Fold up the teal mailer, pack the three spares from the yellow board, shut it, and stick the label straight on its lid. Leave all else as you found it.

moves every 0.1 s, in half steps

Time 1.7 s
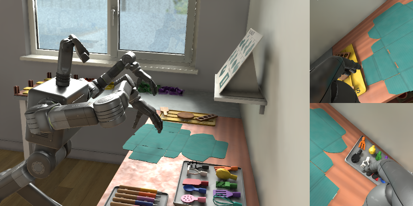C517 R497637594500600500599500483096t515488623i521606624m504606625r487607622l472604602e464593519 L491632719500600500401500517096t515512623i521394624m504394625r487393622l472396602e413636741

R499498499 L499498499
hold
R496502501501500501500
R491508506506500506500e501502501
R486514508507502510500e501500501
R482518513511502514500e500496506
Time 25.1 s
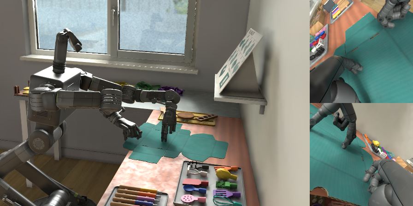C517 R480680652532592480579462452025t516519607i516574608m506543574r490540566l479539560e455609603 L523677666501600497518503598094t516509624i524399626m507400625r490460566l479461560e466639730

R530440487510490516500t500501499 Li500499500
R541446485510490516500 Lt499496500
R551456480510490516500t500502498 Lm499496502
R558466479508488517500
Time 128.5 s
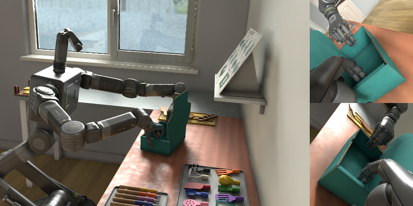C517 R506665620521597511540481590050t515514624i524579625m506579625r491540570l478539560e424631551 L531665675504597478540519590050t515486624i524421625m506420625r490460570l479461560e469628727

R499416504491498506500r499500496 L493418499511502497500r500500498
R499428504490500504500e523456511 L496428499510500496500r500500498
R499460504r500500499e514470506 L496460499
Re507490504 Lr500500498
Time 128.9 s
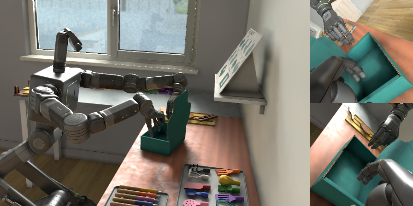C517 R506652620518598506540487591050t515514624i524579625m506579625r490540566l478539560e428623552 L531652675507598483540513591050t515486624i524421625m506420625r490459567l479461560e469621726

hold
hold
R497498500 L496498501
hold
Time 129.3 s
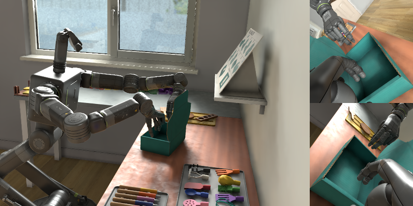C517 R506652620517598506540487591050t515514624i524579625m506579625r490540566l478539560e428623552 L531652675506598483540513591050t515486624i524421625m506420625r490459566l479461560e469621726

R496496501 L496498504
R494494503 L494498506
R494494503 L493498507
hold
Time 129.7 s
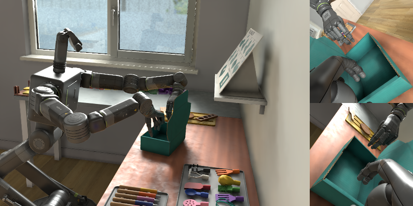C517 R506652620517598506540487591050t515514624i524579625m506579625r490540566l478539560e427623552 L530652675506598483540513591050t515486624i524421625m506420625r490459566l479461560e469621727

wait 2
Lt500501501i500498500
L497498500t500509501i500488499m500495500r500501502
Lt498526499i499472495m500480498r499497520l501502507
Lt498539491i498462489m499467493r496467545l498489534
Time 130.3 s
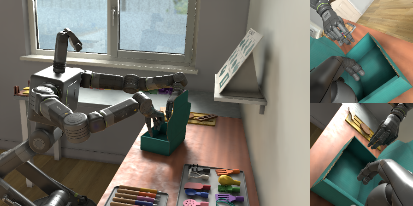C517 R506652620518598506540487591050t515514624i524579625m506579625r490540566l478539560e427623552 L530652675506598483540513591059t515490625i524415625m506418625r490460567l479461560e469622727

Lt500539484i497465485m498461486r496427542l493451544
Lt501527483i498477487m498467484r499415519l490416518
Li499487491m499480489r501442497l491424492
Lt501505494l497461483
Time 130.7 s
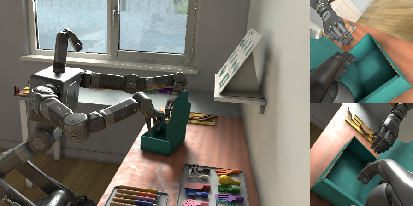C517 R506652620518598506540487591050t515514624i524579625m506579625r490540566l478539560e427623552 L530652675506598483540513591096t514533610i521375610m504375611r487385613l471400602e469622727

Li500497498r500491494l500489490
R496496499501502501500 L496498516500498500500t501495505i500503503m500504504r500502503l503502502
R487494490503508503500 L488500557503490503500t500489509i500509508m500510508
R477492483504516501500 L481500600504480504500t500492507i500501501m500501500r500504504l501502502e485534605
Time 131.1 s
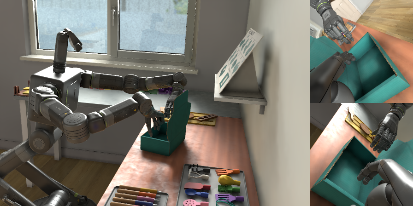C517 R505651619517598507542487590050t515514624i524579625m506579625r490540566l478539560e427623551 L530652679506599484538512592096t515532611i521374610m504373612r488375609l471380589e469623731

R473492479504520501500 L477500624504476504500t500496503i500503502m500502501r500504503l501502503
R472492480506520503500 L475500626504476504500t500502499i500504503m500504503l500501501
R475492477504520504500 L478500620503476506500t500501500i500505504m500505504r500505504l501503503
R476492476504520504500 L480500622504474507500t500499501i500505504m500505504l500503502
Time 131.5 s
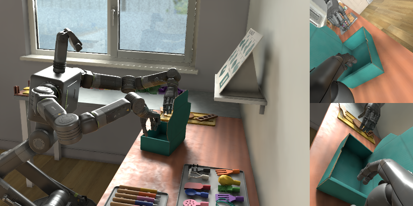C517 R501650616516598507552485584050t515514624i524579625m506579625r490540566l478539560e420622546 L526652700506599488524511596096t515528614i521378614m504377615r488378612l472383592e463630754

R476492476504520504500 L480500622506476506500t500497502m500503503r500502502
R475492477506520503500 L480500624506476506500t500497502i500502502e459500578
R473492476506520503500 L480500622506476506500i500502501m500501500e459494572
R473492476506520503500 L480500622506476506500t500501499i500501500m500501500
